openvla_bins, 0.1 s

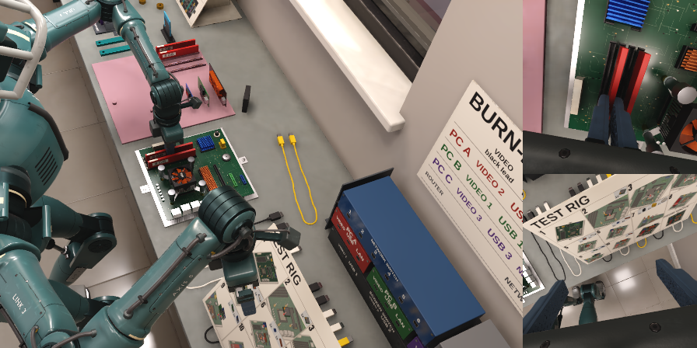R -33 171 878, 7 56 82, 22 80 -56, 110. L -250 -70 1419, -11 59 80, 41 76 -50, 5. Base. Camera 1170, 11 -59 -80

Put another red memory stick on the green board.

128 128 128 128 128 128 255 128 129 129 128 127 129 0 128 128 128
